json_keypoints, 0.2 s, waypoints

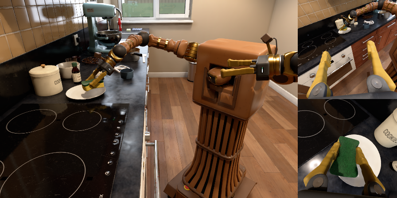R 622 -426 992, 79 -13 -60, -17 -99 -1, 39. L 398 140 1138, 26 -94 -22, -96 -27 4, 100. Camera 1052 420 1350, -62 -64 -45, -71 70 -1
{"right": {"points": [528.0, -410.6, 1064.5, 627.2, -396.6, 992.2, 617.4, -455.2, 991.7]}, "left": {"points": [366.8, 252.5, 1164.5, 340.0, 123.3, 1140.2, 455.4, 155.9, 1135.7]}}

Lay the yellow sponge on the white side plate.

{"right": {"points": [541.1, -455.4, 1042.2, 640.7, -443.3, 970.3, 630.7, -500.3, 970.1]}, "left": {"points": [366.7, 252.3, 1164.8, 340.1, 123.1, 1140.2, 455.4, 155.9, 1135.8]}}
